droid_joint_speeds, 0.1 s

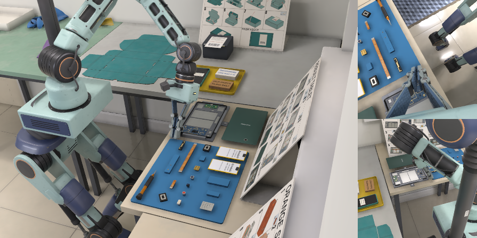R joints -69 50 -59 117 28 50 99, 399 59 806, -10 -39 -92, -97 23 0, 3. Torso joints 283. Base. Camera 889 -959 1642, -35 75 -57, 93 37 -8

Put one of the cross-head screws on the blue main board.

[0.00, 0.01, 0.01, 0.01, 0.01, -0.02, 0.00, 0.95, 0.000, 0.000, 0.000, 0.00]
